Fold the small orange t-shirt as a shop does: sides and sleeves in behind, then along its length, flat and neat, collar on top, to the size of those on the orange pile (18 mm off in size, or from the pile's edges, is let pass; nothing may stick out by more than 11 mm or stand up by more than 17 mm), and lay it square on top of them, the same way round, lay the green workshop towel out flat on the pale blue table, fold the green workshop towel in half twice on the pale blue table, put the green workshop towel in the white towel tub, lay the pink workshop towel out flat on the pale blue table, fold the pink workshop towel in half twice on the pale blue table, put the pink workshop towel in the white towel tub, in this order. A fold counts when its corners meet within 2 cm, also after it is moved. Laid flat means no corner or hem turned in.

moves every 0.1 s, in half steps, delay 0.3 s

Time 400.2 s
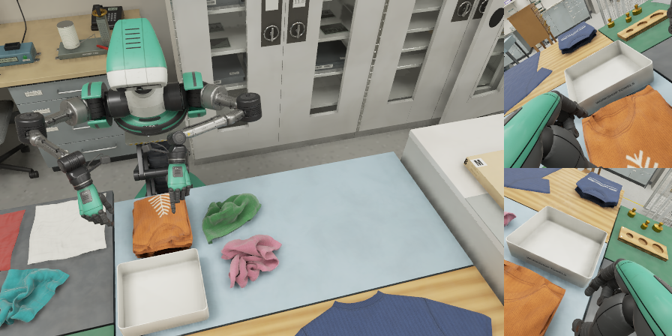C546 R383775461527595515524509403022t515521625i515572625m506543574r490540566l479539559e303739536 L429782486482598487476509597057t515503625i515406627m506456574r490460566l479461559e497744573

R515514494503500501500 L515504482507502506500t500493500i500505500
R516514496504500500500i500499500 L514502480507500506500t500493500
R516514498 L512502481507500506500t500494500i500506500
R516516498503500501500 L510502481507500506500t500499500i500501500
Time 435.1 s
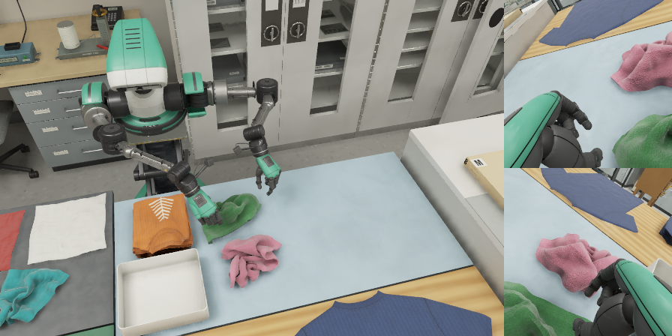C546 R467794476521597514556500417020t515522624i515572625m506544574r490540566l479540559e373753537 L510796512487598486429501570014t515474624i515432625m506457573r490460566l479461559e516760621

L500500513493496505500t500499500l500500499
L499500520488492509500t500499500
L500502523485490512500t500499500
L501506525481488513500i500501500
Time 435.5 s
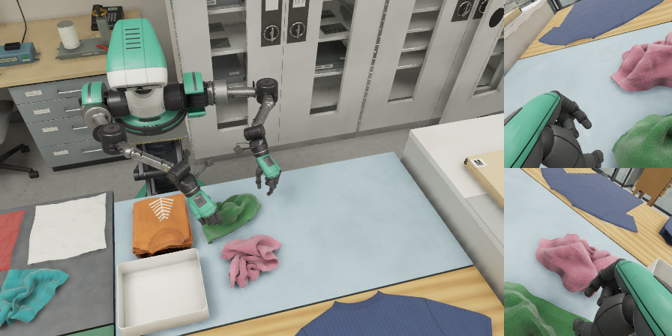C546 R467794476521597514556500417020t515522624i515572625m506544574r490540566l479540559e373753537 L510797513485598484428500570020t515478624i515429625m506457574r490460567l479461560e516761623

L500510523481488513500
L501512519480488514500t500495499i500504499r500500499
L500514517480488516500t500499500i500501500
L501518515480486516500t500496500i500503500
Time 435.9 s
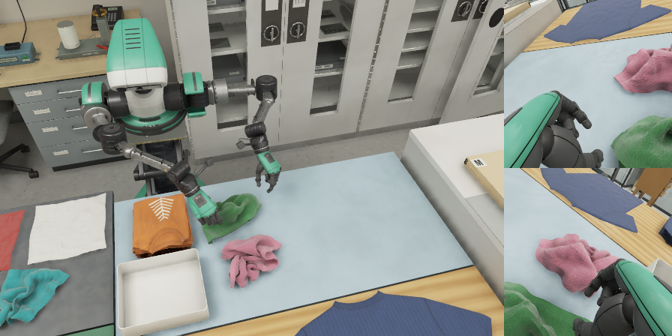C546 R467794476521597514556500417020t515522624i515572625m506544574r490540566l479540559e373753537 L510797517479594473423502564018t515477624i515429625m506457574r490460566l479461559e515762632

L500520511480486516500t501492499i501507499m500500497r500500497l500499498
L499522509480486516500t500499500i500501500m500499500r500500501l500500501
L500524506480486514500t499504501i499498501m500500501r500500501e493514526
L502526506480486514500t499506501e491512527
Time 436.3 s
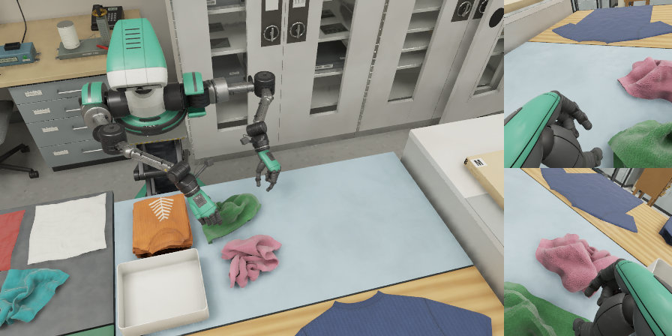C546 R467794476521597514556500417020t515522624i515572625m506544574r490540566l479540559e373753536 L510800519473587458418502557013t515473624i516432625m506457574r490460566l479461559e513763640

L501526502480488514500e493510522
L499536498481492513500
L494536489481496511500
L491534488484498508500
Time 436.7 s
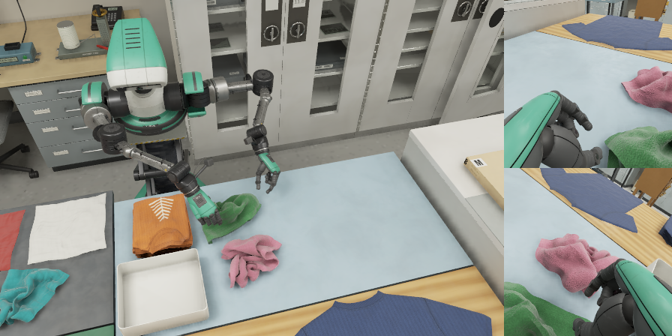C546 R467794476521597514556500417020t515522624i515572625m506544574r490540566l479540559e373753537 L510805520469577444413501549015t515475625i515431626m506457574r490460566l478461560e511765645

L491528488489500506500
hold
L499504496
hold
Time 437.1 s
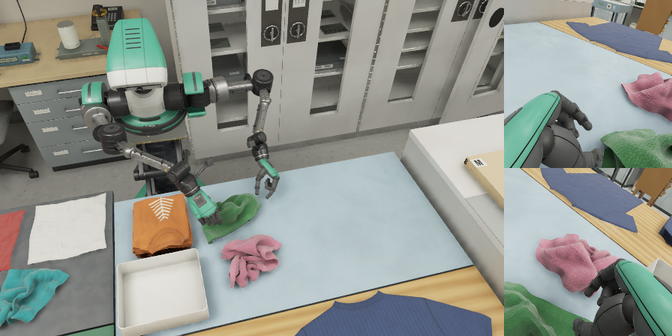C546 R467794476521597514556500417020t515522624i515572625m506544574r490540566l479540559e373753537 L509811518465567434411500546016t515475625i515431626m506457574r490460566l478461560e511766645

hold
hold
L499500496
L495500493
L493502486
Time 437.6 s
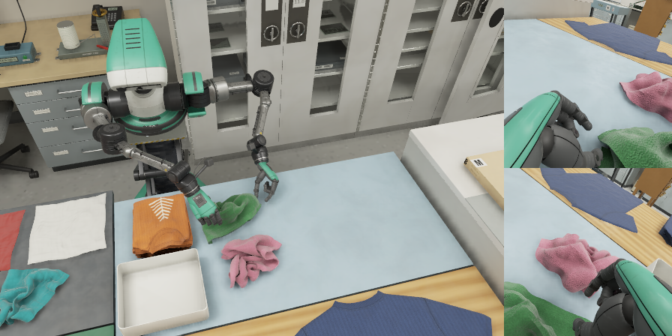C546 R467794476521597514556500417020t515522624i515572625m506544574r490540566l479540559e373753537 L508812517465566434411499546016t515475625i515431626m506457574r490460566l478461560e511766644

L491502482
L487502477497500499500
L487502477
L487502477
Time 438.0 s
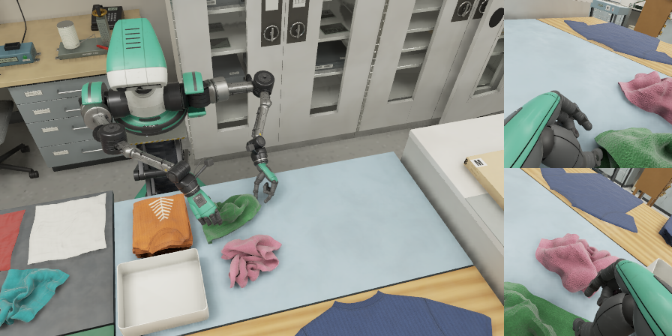C546 R467794476521597514556500417020t515522624i515572625m506544574r490540566l479540559e373753537 L507813514465566434411499547016t515475625i515431626m506457574r490460566l478461560e512766641

L491502480
L492502484
L494502489
L496500495
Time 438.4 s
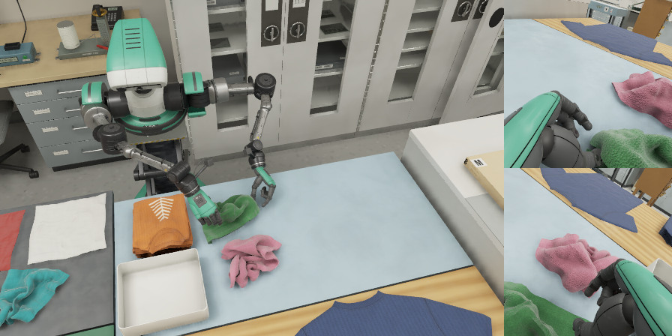C546 R467794476521597514556500417020t515522624i515572625m506544574r490540566l479540559e373753537 L505813510465566433411500546016t515475625i515431626m506457574r490460566l478461560e514765636

hold
hold
hold
L500500500t500496500i500504500
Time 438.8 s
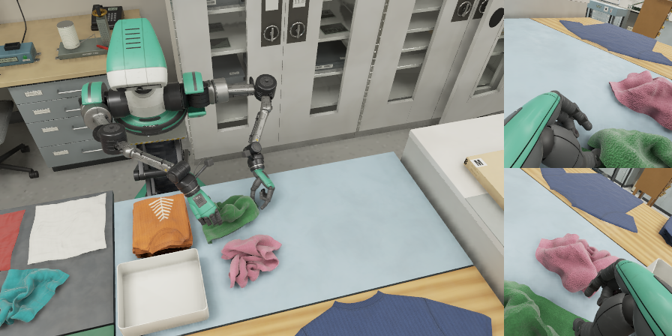C546 R467794476521597514556500417020t515522624i515572625m506544574r490540566l479540559e373753537 L504814508465566433411500546016t515475625i515431626m506457574r490460566l478461560e514765634

Lt501492498i501508498l501500499
Lt500497500i500503500
Lt501492498i501508498m500500499r500500499
Lt500501501i500500501m500499500r499500500
Lt500502500i499500500r500500501
Lt500494498i501507498m500500499r500500499l500500499
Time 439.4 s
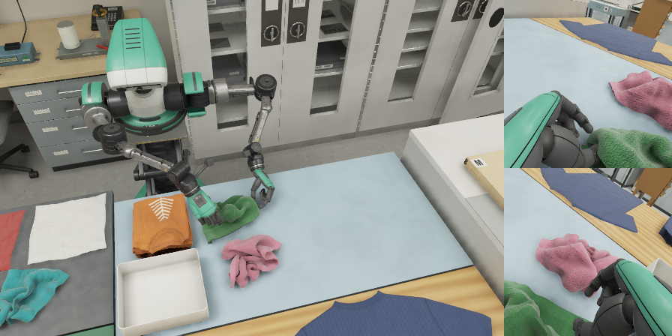C546 R467794476521597514556500417020t515522624i515572625m506544574r490540566l479540559e373753537 L504814508465566433411500546008t515470624i516436625m506457574r490460566l479461559e514765634

Lt500499500i500502500m500500501r500500501l500500501
Lt500495499i500504499m500501500r500500499l500499500
Lt501487496i502512495m500500498r500499498l500499498
Lt500502501i500499501m500500501r500500501l500500501
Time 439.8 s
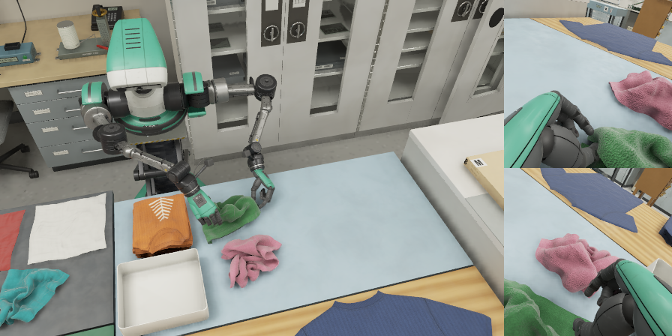C546 R467794476521597514556500417020t515522624i515572625m506544574r490540566l479540559e373753537 L504814508465566433411500546001t516466623i516443624m506456573r490460566l479461559e514765634

Lt499502502i499497503m500500501r500500501l500501501
hold
Lt500496499i500504498
Lt502485495i503515494m500500497r500500497l501500498
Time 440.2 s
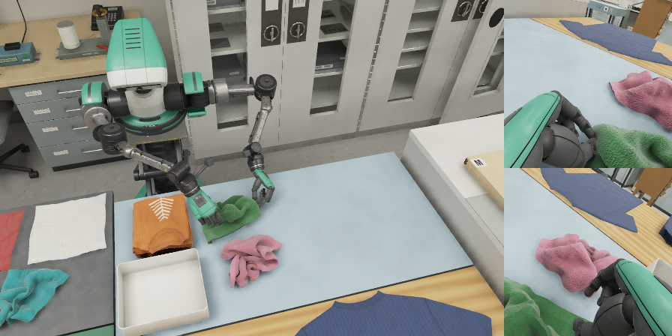C546 R467794476521597514556500417020t515522624i515572625m506544574r490540566l479540559e373753537 L504814508465566433411500546000t515464624i516443626m506457574r490460566l478461560e514765634

Lt500497501i500503501m499500500r500500501l501500500
Li499498502m500500501r500500501
Lt500499501i500502500l500500501
Lt500494500i501505499
hold
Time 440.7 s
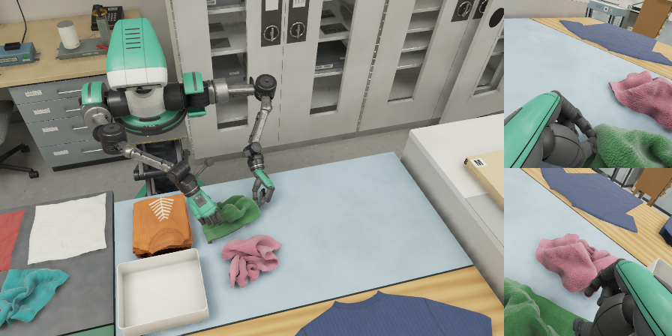C546 R467794476521597514556500417020t515522624i515572625m506544574r490540566l479540559e373753537 L504814508465566433411500546000t515460624i517447626m506457573r490460565l479461559e514765634

Lt500493500i501505499
Lt501492497i501508498
Lt502479492i503520492m500500497r500500497l500499498
Lt504469486i506529485l501500497
